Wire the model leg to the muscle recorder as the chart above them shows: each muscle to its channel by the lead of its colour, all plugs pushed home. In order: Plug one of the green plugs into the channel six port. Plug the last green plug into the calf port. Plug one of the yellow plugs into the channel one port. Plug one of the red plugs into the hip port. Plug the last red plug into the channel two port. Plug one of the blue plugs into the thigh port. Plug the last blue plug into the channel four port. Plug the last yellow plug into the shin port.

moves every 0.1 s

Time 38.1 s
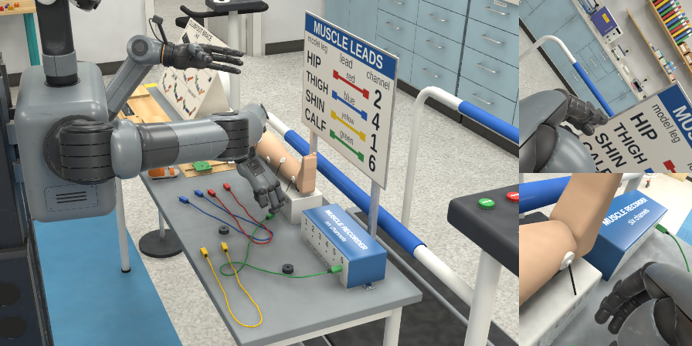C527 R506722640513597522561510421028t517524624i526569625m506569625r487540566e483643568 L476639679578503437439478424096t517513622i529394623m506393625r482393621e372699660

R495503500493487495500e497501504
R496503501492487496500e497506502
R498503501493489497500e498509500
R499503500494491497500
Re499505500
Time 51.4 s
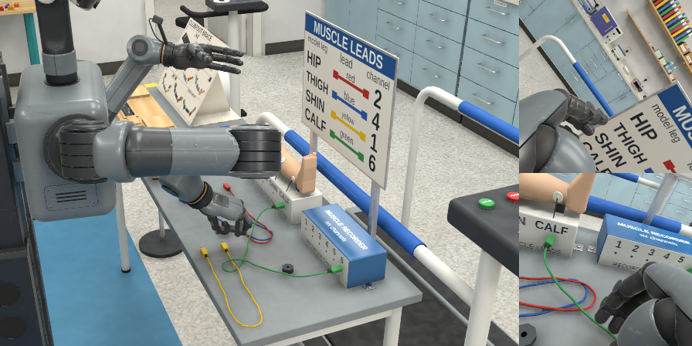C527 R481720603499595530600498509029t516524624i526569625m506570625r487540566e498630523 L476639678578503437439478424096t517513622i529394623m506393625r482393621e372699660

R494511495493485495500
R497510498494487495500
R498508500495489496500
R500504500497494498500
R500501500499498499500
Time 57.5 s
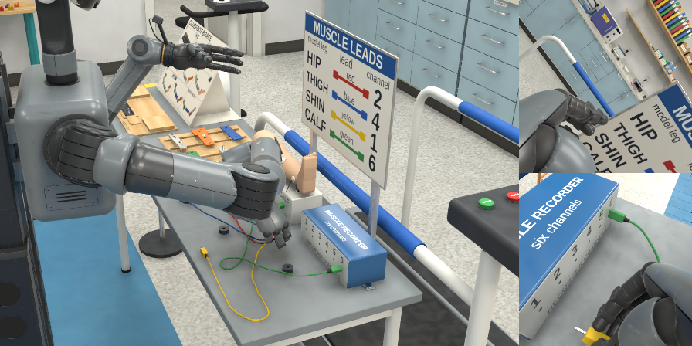C527 R513724606518587546543535417007t516535623i525559625m506559624r486543556e496650521 L476639679578503437439478424096t517513622i529394623m506393625r482393621e372699660

R511498505498501507500
R515497507498500509500
R517497507498500509500
R515497506498500507500t506531486m500485492
R512498505499500505500t506534483i498480491m500483491
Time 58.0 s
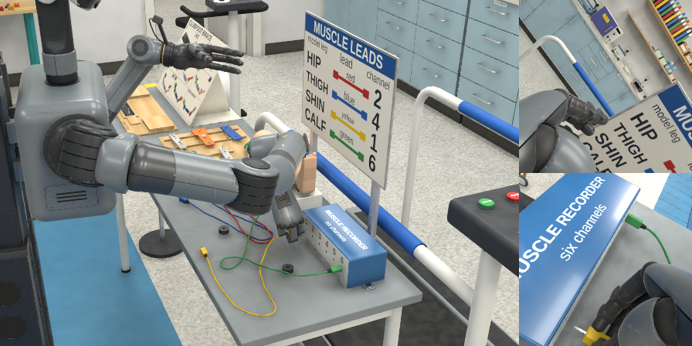C527 R520722609505591542536538415007t517535623i525559625m506558624r486543556e496649526 L476639679578503437439478424096t517513622i529394623m506393625r482393621e372699660

R508499503t506533484i498481491m500484491
R507499502t505529488i499483493m500486493
R506500502500500500500
R505500502
hold
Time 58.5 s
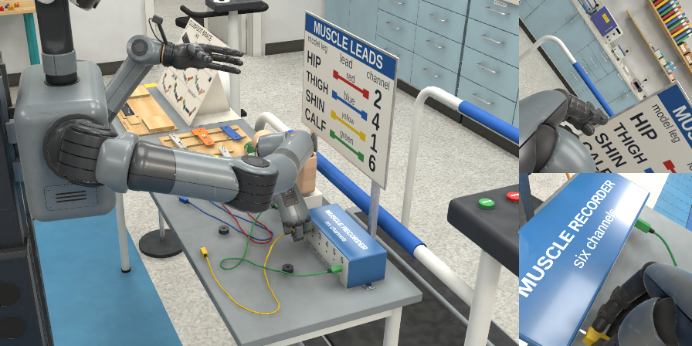C527 R523722610503591542536538415007t516535624i525558625m506558624r486543556e496649528 L476639678578503437439478424096t517513622i529394623m506393625r482393621e372699660

R502500501t506531486
Rt506535483i498481492m500484492
Rt507538480i498479490m500482490
R502500501t507540478i498478489m500481489
R504500502i498478490
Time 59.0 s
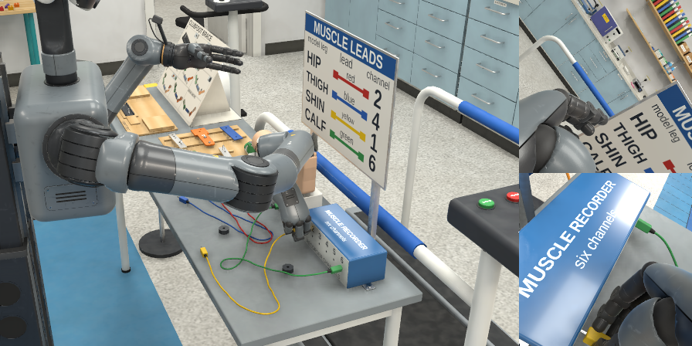C527 R524722610503591542536538415006t516535623i524558625m506558624r486543556e496649529 L476639678578503437439478424096t517513622i529394623m506393625r482393621e372699660

R507500503t508539479
R508500503
R510500504
R510500504
R509500503
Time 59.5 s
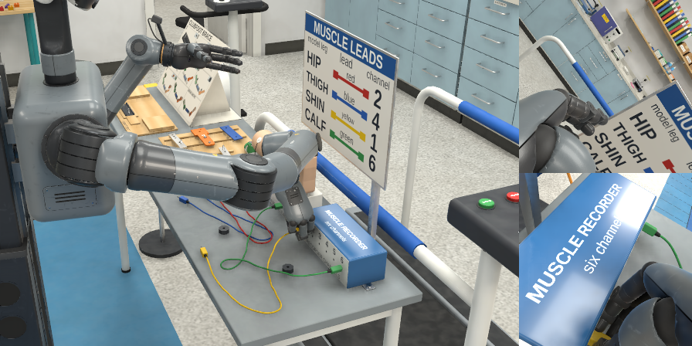C527 R526722611502591542536538415006t515536623i525558625m506558624r486543556e496649530 L476639678578503437439478424096t517513622i529394623m506393625r482393621e372699660

hold
hold
R504500502 L502501501
R501500500
R500500499
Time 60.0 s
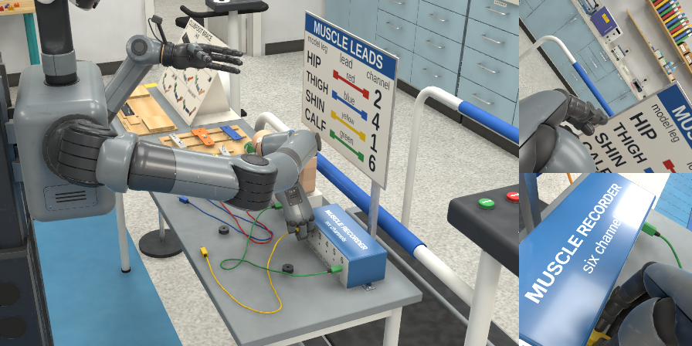C527 R526722611503591542536538415006t516536623i525558625m506558624r486543556e496649530 L476639678578503437439478424096t517513622i529394623m506393625r482393621e372699659

R499500499
R499500499
Rt508537481i498479490m500482490
Rt506530486i499482492m500485492r500500499
Rt506529487i499483493m500486493
R499500500t504522491i499487495m500490495
Rt501508498i500496499m500496499r500500501
Rt499500500i500501500m500501500r500500501
Rt500499500i500501500
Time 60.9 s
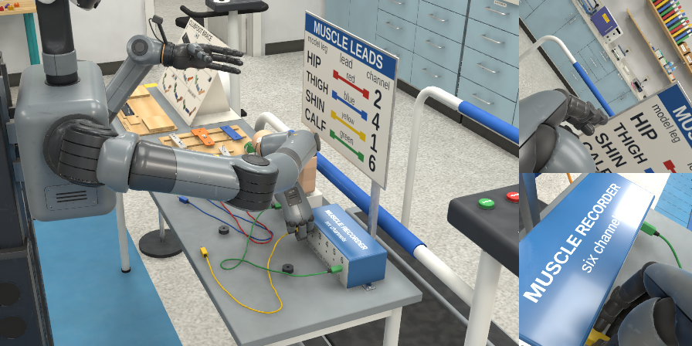C527 R525722611503591542536538415009t517533624i525559625m506559625r486543556e496649530 L476639679578503437439478424096t517513622i529394623m506393625r482393621e372699659

Rt500499500i500502500m500502500 L500500500
Rt500499500i500502500m500502500
Rt500494499i501505499m500506499r500499501
Rm500505500r500499505
Rt500497500i500503500m500503500
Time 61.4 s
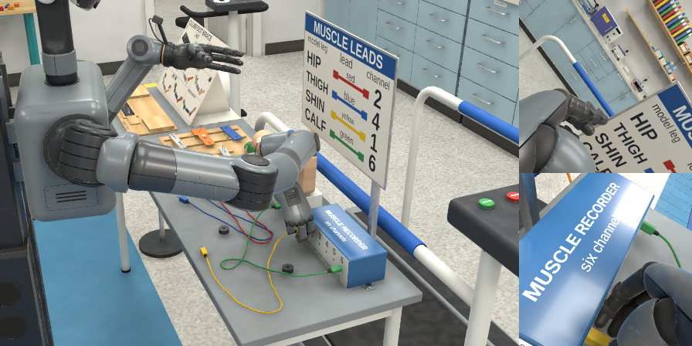C527 R525722611503591542536538415021t517528623i525565624m506565624r487542559e496649530 L476639679578503437439478424096t517513622i529394623m506393625r482393621e372699659

Rr500499505
R500498499r500499505
R499493496r500499504
R497488492r500499503
R496488492499497497500r500499502
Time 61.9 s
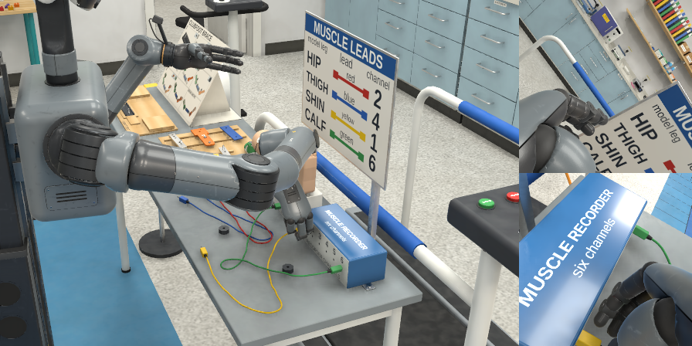C527 R524719609504591542537538415021t517528624i525565625m506566624r487541566e496648527 L476639679578503437439478424096t517513622i529394623m506393625r482393621e372699659

R496490494499493493500
R494489496499490491500
R493487497500489490500t500499500i500501500m500501500
R492486500500488489500
R491487502499487489500t500498500i500502500m500502500
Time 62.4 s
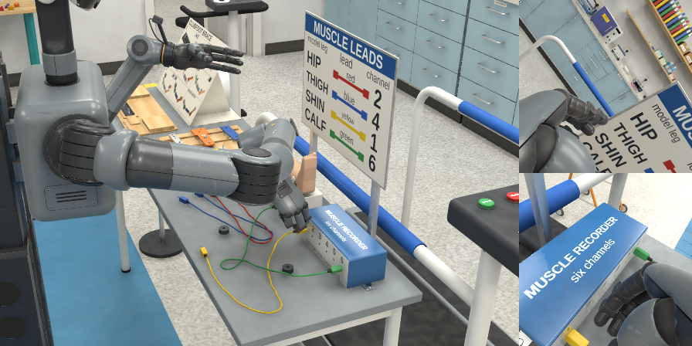C527 R521712608512589543560528425022t517527624i525566625m506566624r487540567e497642522 L476639678578503437439478424096t517513622i529394623m506393625r482393621e372699659

R491488505499486491500i500502500
R491490507499486492500t500498500i500502500m500502500
R491491509498486493500t500498500i500502500m500502500
R491492510497485494500
R491494511496485494500i500501500
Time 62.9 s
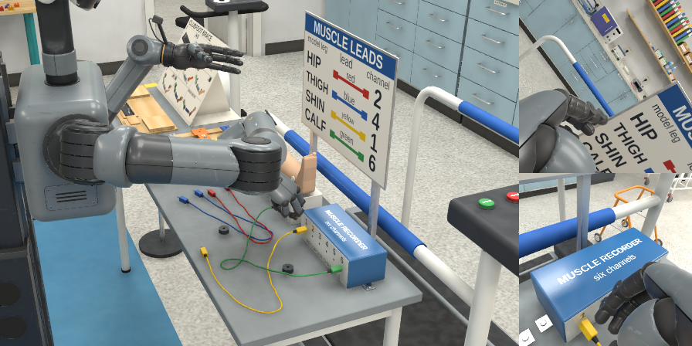C527 R516707612513589543581515444028t517525624i526569625m506569624r487540567e498636521 L476639679578503437439478424096t517513622i529394623m506393625r482393621e372699659

R491495512495485495500t500499500
R491497513494485496500
R492499514493485497500
R492503513492485497500
R493506512491485497500
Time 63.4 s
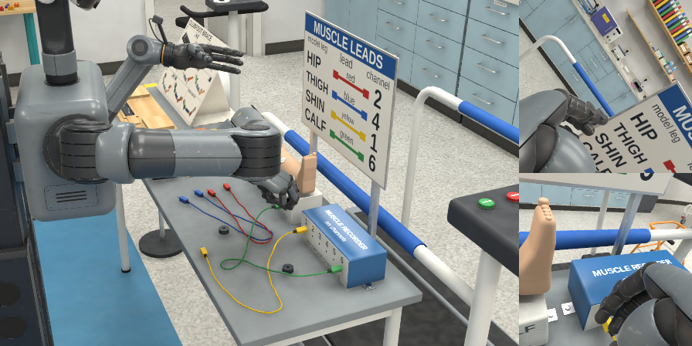C527 R512707618509593535594504466028t517524624i526569625m506569624r487540567e498633527 L476639679578503437439478424096t517513622i529394623m506393625r482393621e372699659

R495507510490484496500
R497508506489485496500
R498507503490488497500
R500505501492491498500
R500502501496495499500
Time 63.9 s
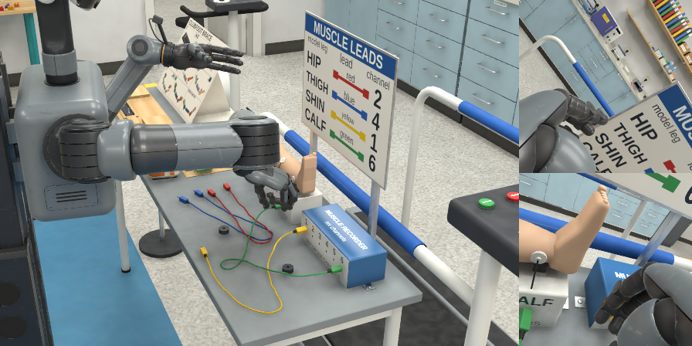C527 R510711621508598519599493491028t517524624i526569625m506569624r487540567e498631533 L476639679578503437439478424096t517513622i529394623m506393625r482393621e372699659

hold
hold
B500500501
B500500508
B500500521
R499500501 B500500538
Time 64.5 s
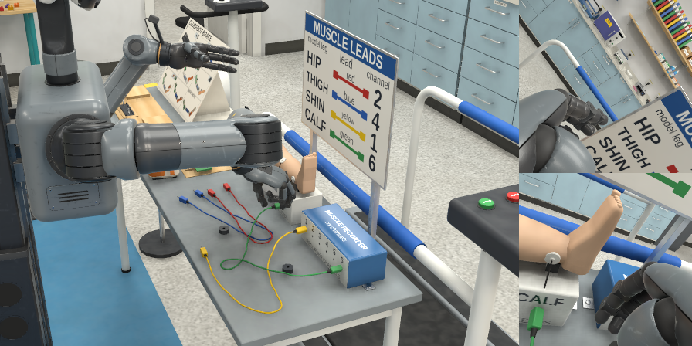C527 R509711624508598519600493494028t517524624i526569625m506569624r487540567e498631536 L474639680579503439441478422096t517513622i529394623m506393625r482393621e370699659

R499500502500499500500 L498500501 B500500551
L498500502 B500500561
R499500501 L498500501 B500500567
B500500571
B500500570
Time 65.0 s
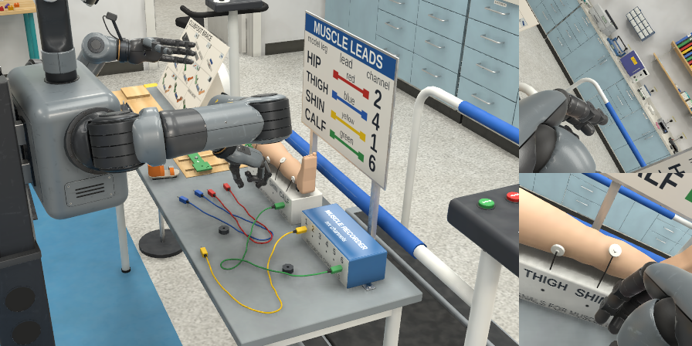C527 R493711650503598520598494518028t517524624i526569625m506569624r487540567e504631562 L446639697591503459460478411096t517513622i529394623m506393625r482393621e350699652

B500500568
B500500561
B500500552
B500500539
R501500499 B500500526
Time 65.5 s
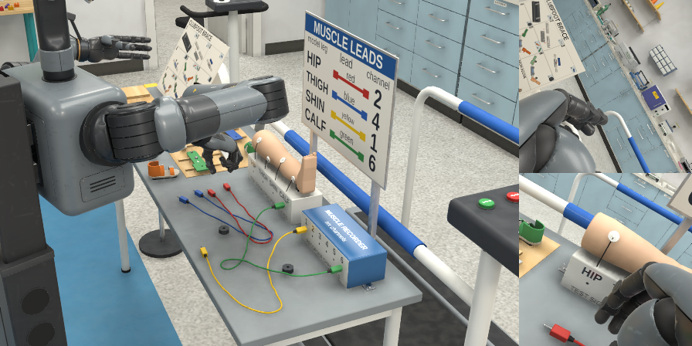C527 R472711672498598520592493540028t517524624i526569625m506569624r487540567e503631587 L416639706598503481482478404096t517513622i529394623m506393625r482393621e333699641

R502500498 L502500499 B499500511
L503500499
L502499499
hold
hold
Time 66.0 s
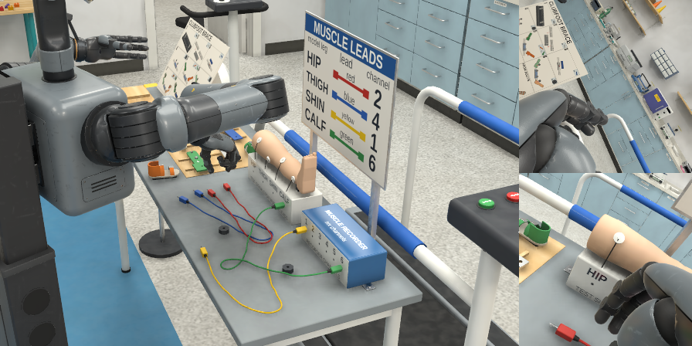C527 R472711672498598521591493541028t517524624i526569625m506569624r487540567e502631589 L415639706598503481483478404096t517513622i529394623m506393625r482393621e332699640

hold
hold
hold
R510512512
R519524523
R517529520
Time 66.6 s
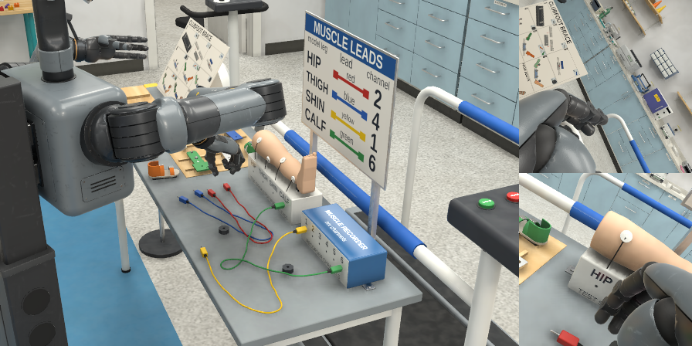C527 R476716677498598520591494540028t517524624i526569625m506569624r487540567e501634591 L415639706598503481482478404096t517513622i529394623m506393625r482393621e332699640

R511527512
R505516505
hold
hold
hold
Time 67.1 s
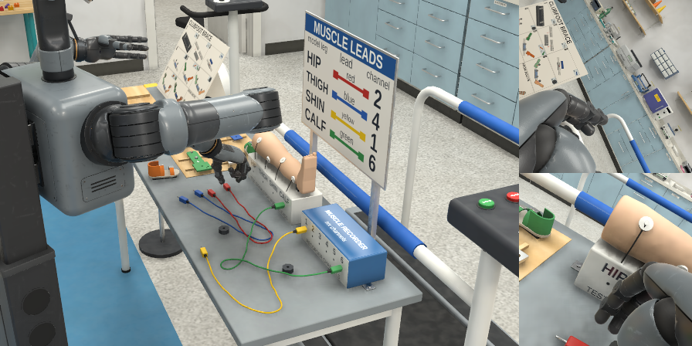C527 R478724680498598520591494541029t517524624i526569625m506569624r487540567e499639592 L415639706598503481482478404096t517513622i529394623m506393625r482393621e332699640

R498506502t500504500i500497500m500498500
R497511504501500500500t501506499
R496512505t502518495i499491498m500492498r500500498
R496511505t500501500i500499500m500499500r500501500
R498509503t501510497i500494498m500495498r500500499
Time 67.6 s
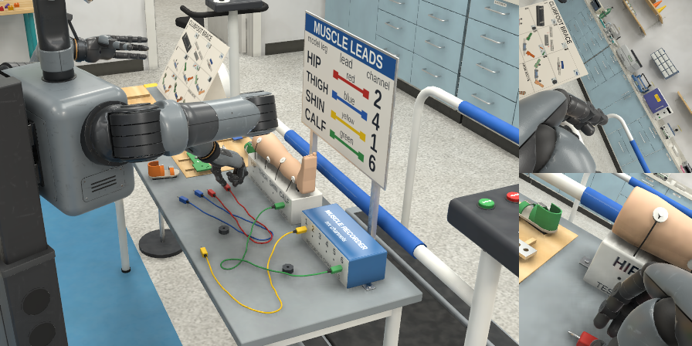C527 R477728682498598521591493540011t518536621i525563624m506564623r487540566e497642595 L415639706598503481483478404096t517513622i529394623m506393625r482393621e332699640

R499507501t499493502i500502501m500501501r500500501
R500504500t499494502
R500503500t499491502i500503501
Rt500496501
hold
Rt500503500i500497500m500498500
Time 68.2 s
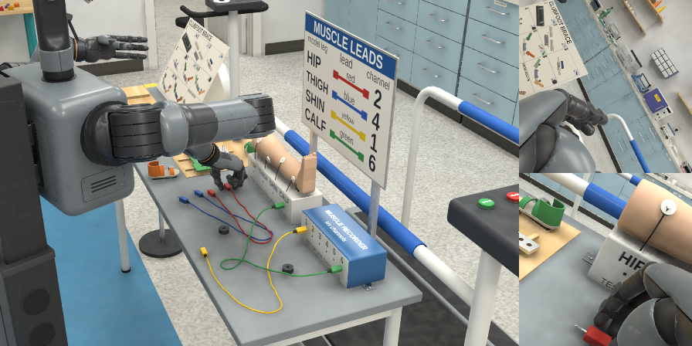C527 R477731682498598521591493541019t517529624i525565625m506565624r487540566e496643595 L415639706598503481482478404096t517513622i529394623m506393625r482393621e332699640

Rt500505500i500495500m500496500
Rt500505500m500495500
Rt500505500i500495500m500495500
Rt500500499i500495500m500495500
Rt501507498i500497499m500497499
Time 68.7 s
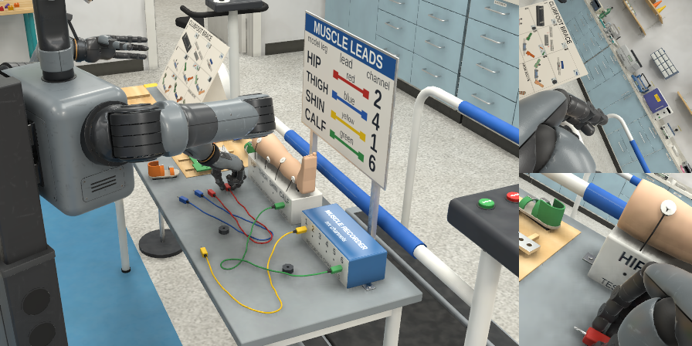C527 R477730683498598521591493541010t517533624i525560625m506560625r487540566e496643595 L415639706598503481482478404096t517513622i529394623m506393625r482393621e332699640

Rt503523491i499490495m500491495r500500498
Rt505537482i499484492m500486491r500500497
Rt506539479i498481491m500483490
Rm500483491r500500497
Rt505531485i499483493m500486493r500500497
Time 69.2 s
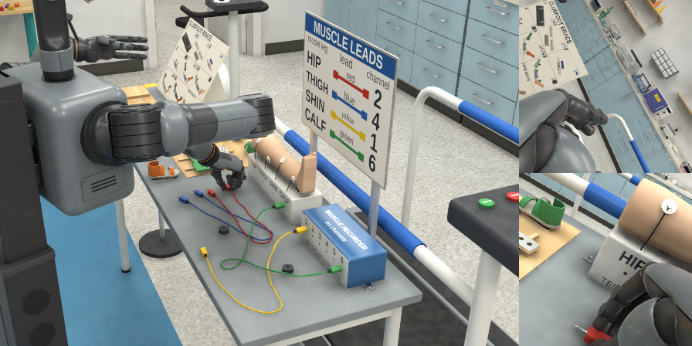C527 R477731682498598521591493541006t517536623i525559624m506559623r487540564e496643595 L415639706598503481482478404096t517513622i529394623m506393625r482393621e332699640

R500499500t504526489i499486495m500488495
R500495500r500500497
R500491500501500500500
R500492499503503502500
R501494499505507504500r500501498
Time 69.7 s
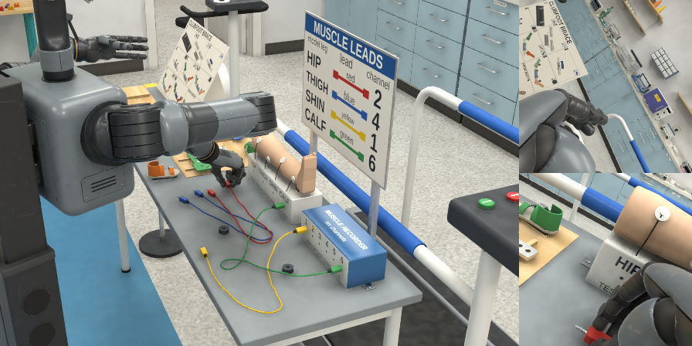C527 R477728682497597523592493539007t517536623i525560624m506559624r487540559e497642594 L415639706598503481482478404096t517513622i529394623m506393625r482393621e332699640

R500495499507511506500
R500494499509513507500
R500494498509514507500r500501499
R500494498509515507500
R499494498509515506500
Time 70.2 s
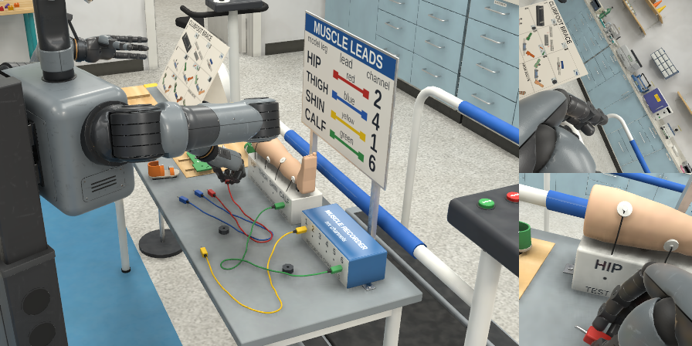C527 R477725682492592539599502515007t517536623i525559624m506559624r487542557e499644592 L415639706598503481482478404096t517513622i529394623m506393625r482393621e332699640

R499494499509515505500
R499494499508514505500
R498494499507514506500
R498494499507515506500
R497494498507515505500
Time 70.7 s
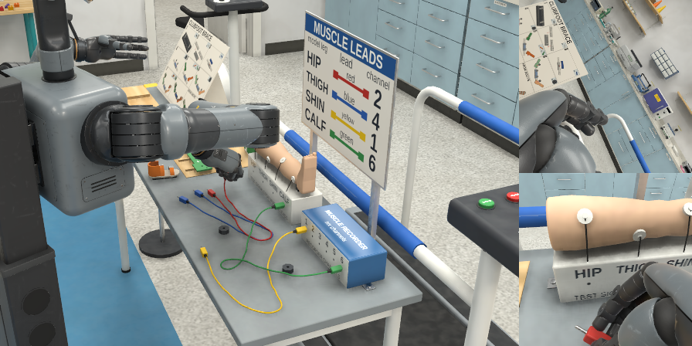C527 R476721682496584554598513488007t517536623i525559624m506559624r487542557e499647591 L415639706598503481482478404096t517513622i529394623m506393625r482393621e332699640

R498493499506514505500
R498494500505514505500
R498496500504515505500
R498499501503514506500
R500502502503514506500
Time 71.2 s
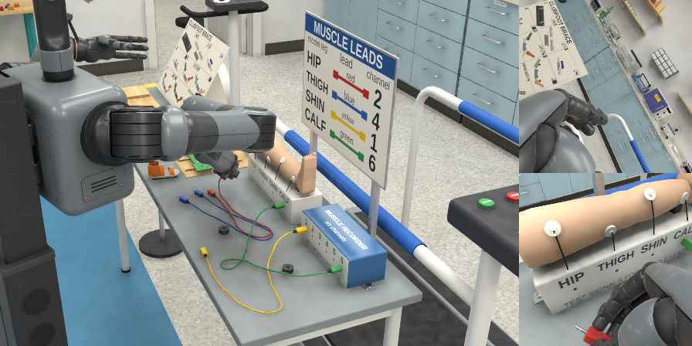C527 R475718682504579562590525463007t517536623i525559624m506559624r487542557e496651593 L415639706598503481482478404096t517513622i529394623m506393625r482393621e332699640

R503504502502514506500e494512502
R503505502502513507500
R503506501502513507500
R503506502502513508500
R503505502501512508500
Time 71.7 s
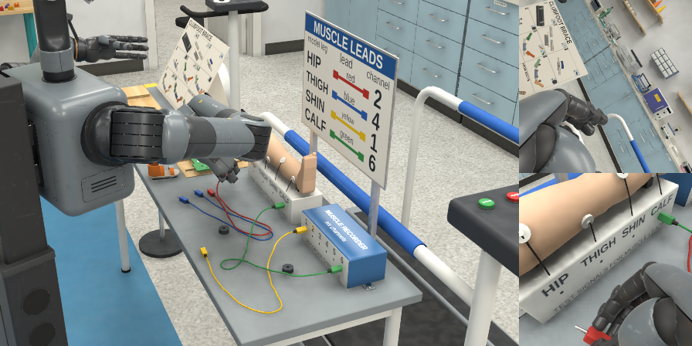C527 R477721683509577563573538443007t517536623i525559624m506559624r487542557e493656594 L415639706598503481483478404096t517513622i529394623m506393625r482393621e332699640

R504505502501512508500
R504505501501512509500i499485494m500487494r500501499
R504504501501512509500
R503503501501511509500t504526489
R502502501501509508500
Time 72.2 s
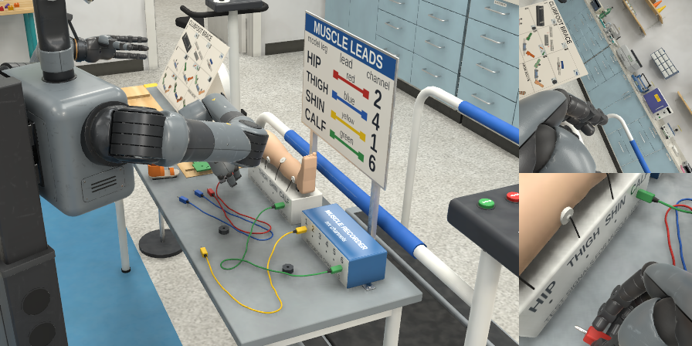C527 R479724684510578562551549429007t517536623i525559624m506559624r486543556e491660594 L415639706598503481483478404096t517513622i529394623m506393625r482393621e332699640

R502502501501507507500
R501501500501504504500
R500500500
hold
hold
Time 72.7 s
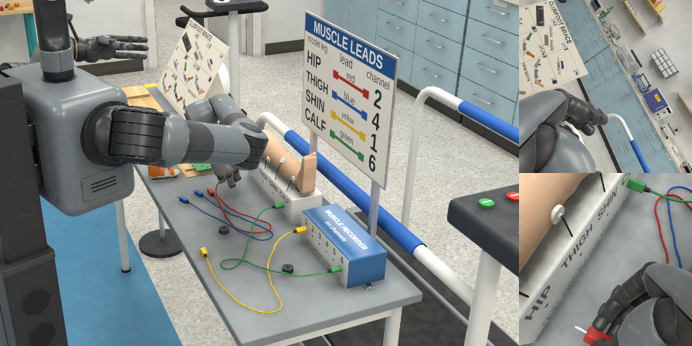C527 R479724684509578562543553427007t517536623i525559624m506559624r486543556e491661594 L415639706598503481482478404096t517513622i529394623m506393625r482393621e332699640

R504499501500500503500
R509497502499500507500
R514497504498500509500
R517498505498500508500
R515499505499500507500
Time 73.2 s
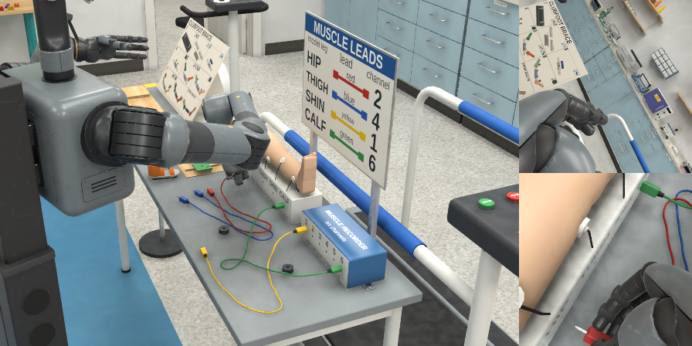C527 R485723686499580560536556425007t517536623i525559624m506559624r486543556e492660593 L415639706598503481483478404096t517513622i529394623m506393625r482393621e332699640

R512498504500500505500
R509499503500500503500
R508499503
R506500502
R505500502
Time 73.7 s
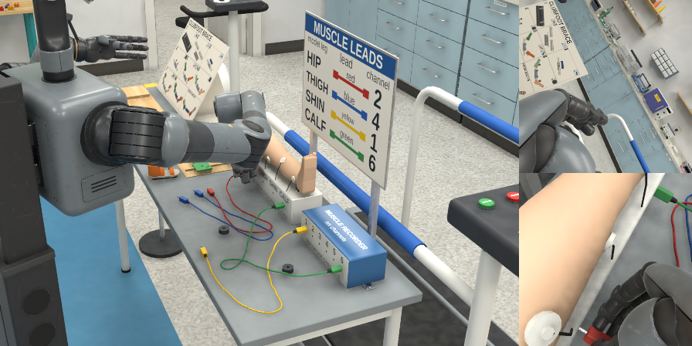C527 R489723688496580559533557425007t517536623i525559624m506559624r486543556e492659594 L415639706598503481482478404096t517513622i529394623m506393625r482393621e332699640

hold
Rt505529487i499483493m500485492
Rt505533484i498481492m500484491
Rt506536481i498479491m500482490
R502500501
R504500502
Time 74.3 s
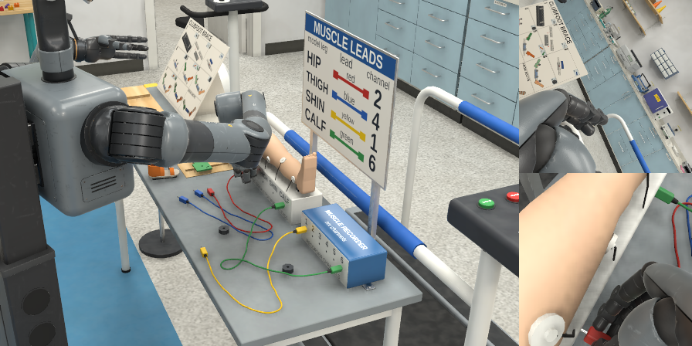C527 R490723688496580559533557425006t516536623i525559624m506559624r486543556e492659594 L415639706598503481482478404096t517513622i529394623m506393625r482393621e332699640

R507500503
R508500504
R510500504
R510501504
R509501504
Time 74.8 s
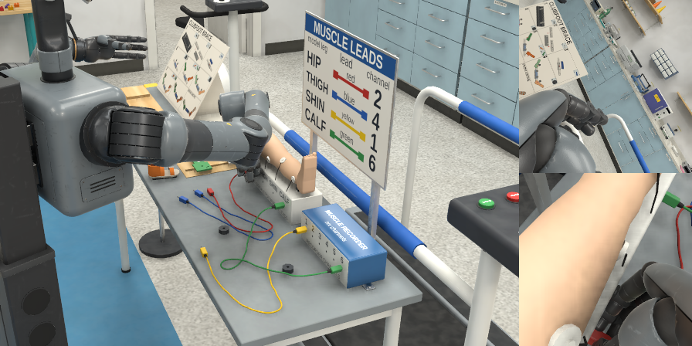C527 R492723689495581559533557425006t516536623i525559624m506559624r486543556e491658595 L414639706598503482483478404096t517513622i529394623m506393625r482393621e332699640

hold
hold
R504501502
R501501501
R499501500500500499500
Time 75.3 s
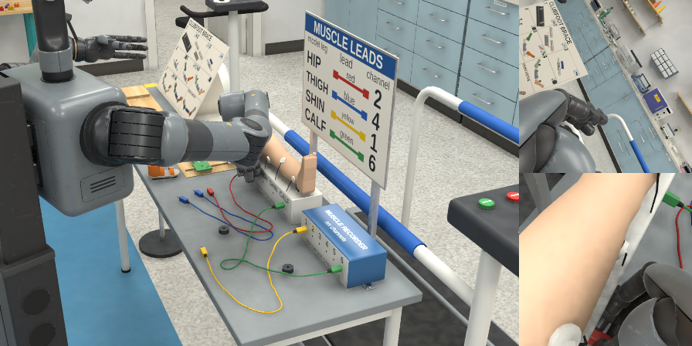C527 R492723689496580559533557425006t516536623i525559624m506559624r486543556e491659594 L415639706598503481482478404096t517513622i529394623m506393625r482393621e332699640

R498500500
hold
Rt506530486i499482492m500485492
R499500499t505525490i499485494m500488494
hold
hold
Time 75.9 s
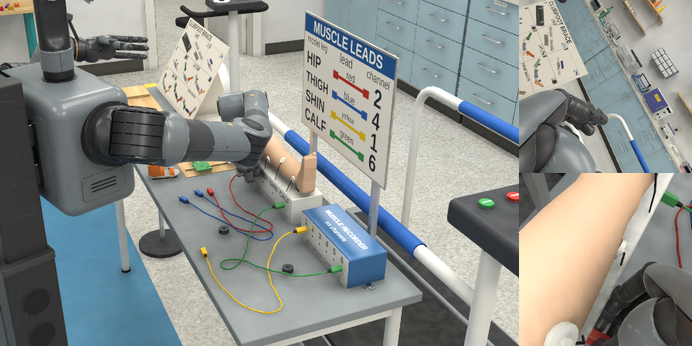C527 R492723689497580559534557425007t517535623i525559624m506559624r486543556e492658594 L415639706598503481482478404096t517513622i529394623m506393625r482393621e332699640

Rt503520493i499489496m500491496
Rt501507498i500496499m500497499
Rt500499500i500501500m500501500
Ri500501500m500501500
Rt500499500i500502500m500502500
Rt500498500i500502500m500502500
Rt500495500i500504500m500504500r500499502
Rm500504500r500499505
Rm500502500r500499505
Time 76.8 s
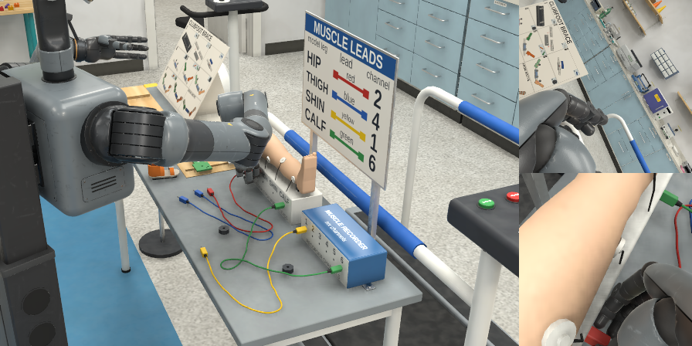C527 R491723689496581559534557425017t517530623i525564625m506563624r486542557e491659594 L415639706598503481483478404096t517513622i529394623m506393625r482393621e332699640

Rm500501500r500499505
Rr500499505
R499495495r500499505
R498490490
R498490490500497497500
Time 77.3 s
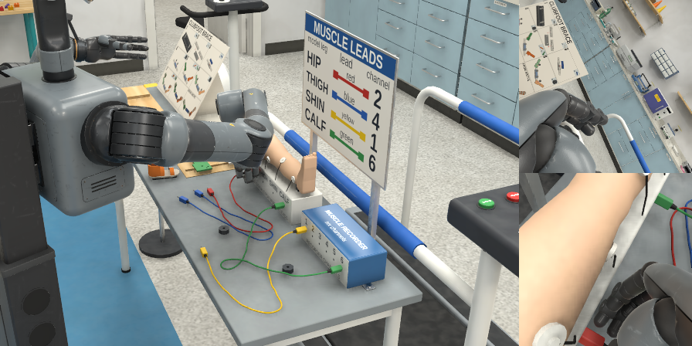C527 R491721687496580559534557425020t517528623i525565625m506565624r487541566e494658592 L415639707598503481482478404096t517513622i529394623m506393625r482393621e332699640

R497492492499494494500m500501500
R496493493499491492500
R495493492500489490500t500499500i500502500m500502500e507498493
R495492492500488489500
R493493492500488490500t500498500i500502500m500502500
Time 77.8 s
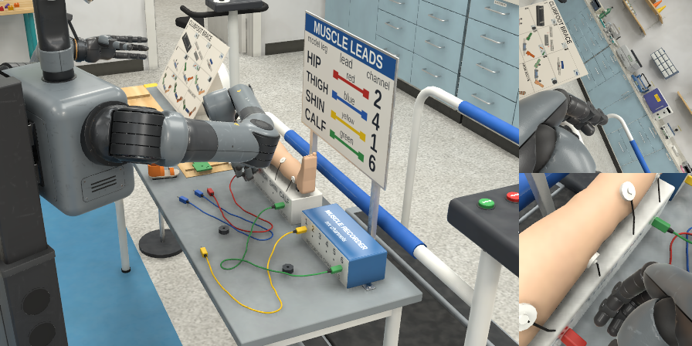C527 R489716682499581559555549433022t517528623i525566625m506567624r487541566e498656588 L415639707598503481482478404096t517513622i529394623m506393625r482393621e332699640

R492494492500488491500
R491495492499488491500t500497500i500502500m500502500
R491495493499487491500
R490497493500487491500i500502500
R489498494500487492500
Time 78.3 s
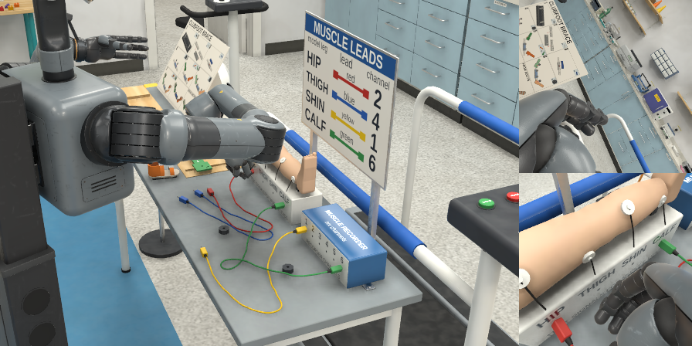C527 R484714678500581559577537449028t517525623i526569625m506569624r487541566e501653586 L415639706598503481482478404096t517513622i529394623m506393625r482393621e332699640

R489498494499486492500
R489499495498486493500
R489500496497486493500
R489501496497486494500
R489501496497485494500
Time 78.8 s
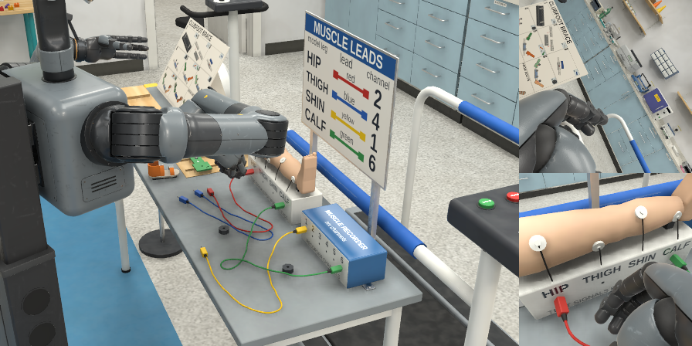C527 R478714676496583556592525469028t517524623i526569625m506569624r487541566e503649585 L415639706598503481482478404096t517513622i529394623m506393625r482393621e332699640

R489502496496485494500
R489503496495485494500
R489504497495485493500
R489505498494485493500
R490507499493485494500
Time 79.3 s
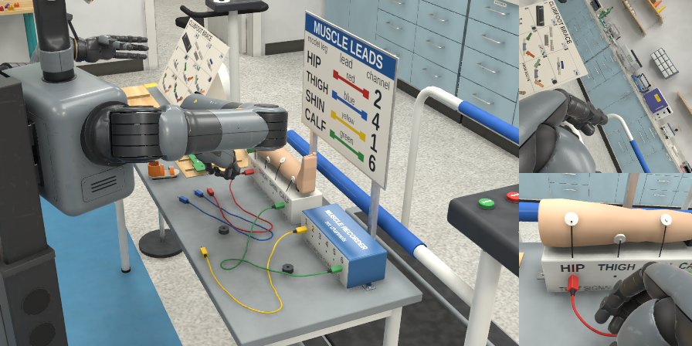C527 R471716673492589545599510498028t517524623i526570625m506569624r487541566e503646586 L415639706598503481482478404096t517513622i529394623m506393625r482393621e332699640

R491507499493485494500
R492509499493486493500e497498505
R493510500492486493500e496499506
R495509501492485493500e496498506
R497507501492486492500
